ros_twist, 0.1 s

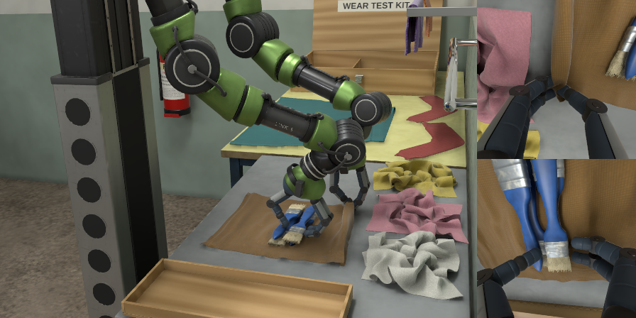R 354 -62 819, -16 -2 -99, 98 -8 -15, 39, tips 0 -28 129, 12 28 131, -12 28 131. L 449 105 825, 14 0 -99, -99 1 -14, 0, tips 0 6 146, 12 -4 147, -12 -6 147. Base. Camera 628 -1185 1405, -32 89 -34, 95 32 -5

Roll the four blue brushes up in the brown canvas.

right_twist: {linear: {x: -0.005, y: -0.008, z: 0.059}, angular: {x: 0.09, y: -0.35, z: 0.00}}
right_gripper: {position: 0.039}
right_thumb: {thumb_x: 0.000, thumb_y: 0.000, thumb_z: 0.000}
right_index: {index_x: 0.000, index_y: 0.000, index_z: 0.000}
right_middle: {middle_x: 0.000, middle_y: 0.000, middle_z: 0.000}
left_twist: {linear: {x: 0.000, y: 0.000, z: 0.000}, angular: {x: 0.00, y: 0.00, z: 0.00}}
left_gripper: {position: 0.000}
left_thumb: {thumb_x: 0.000, thumb_y: 0.000, thumb_z: 0.000}
left_index: {index_x: 0.000, index_y: 0.000, index_z: 0.000}
left_middle: {middle_x: 0.000, middle_y: 0.000, middle_z: 0.000}
cmd_vel: {linear: {x: 0.000, y: 0.000}, angular: {z: 0.00}}
